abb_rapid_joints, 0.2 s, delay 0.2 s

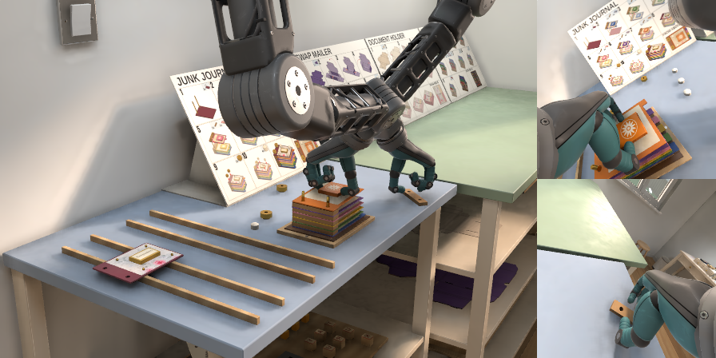R joints 33 50 -107 104 37 -87 -163, 157 -323 6, 0 0 -100, -43 -90 0, 17, tips 17 25 107, 17 69 108, 7 43 74, -10 40 66. L joints -19 8 -70 97 -52 -80 95, 151 -68 64, 1 -7 -100, -96 -27 1, 25, tips 17 -19 107, 16 -74 107, 6 -45 63, -10 -43 56. Torso joints 648. Base. Camera -704 787 496, 74 -60 -32, -63 -78 0
T_ROB_R: MoveAbsJ [32.7,49.9,-107.5,103.9,36.9,-86.6,-163.0], vmax, fine, tool0;
T_ROB_R: g_MoveTo 16.7;
T_ROB_R: Set_thumb [16.7,24.8,106.7];
T_ROB_R: Set_index [17.1,69.4,108.0];
T_ROB_R: Set_middle [6.5,43.5,74.2];
T_ROB_R: Set_ring [-9.8,40.4,65.7];
T_ROB_L: MoveAbsJ [-19.1,7.6,-70.3,96.5,-52.3,-79.8,94.5], vmax, fine, tool0;
T_ROB_L: g_MoveTo 25.0;
T_ROB_L: Set_thumb [16.8,-19.3,106.6];
T_ROB_L: Set_index [16.4,-73.7,107.3];
T_ROB_L: Set_middle [6.3,-44.9,62.6];
T_ROB_L: Set_ring [-9.9,-43.4,55.7];
Set_torso [648.2];
Set_base [0.0,0.0,0.0];

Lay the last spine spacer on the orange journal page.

T_ROB_R: MoveAbsJ [32.1,48.9,-107.5,101.8,36.8,-85.6,-163.1], vmax, fine, tool0;
T_ROB_R: g_MoveTo 16.6;
T_ROB_R: Set_thumb [16.6,24.2,106.5];
T_ROB_R: Set_index [17.2,69.3,107.9];
T_ROB_R: Set_middle [6.5,43.5,74.3];
T_ROB_R: Set_ring [-9.8,40.8,65.4];
T_ROB_L: MoveAbsJ [-18.8,7.5,-70.2,95.5,-52.1,-78.8,94.9], vmax, fine, tool0;
T_ROB_L: g_MoveTo 9.7;
T_ROB_L: Set_thumb [16.3,-23.4,105.6];
T_ROB_L: Set_index [17.4,-69.0,106.7];
Set_base [0.0,-0.1,0.0];
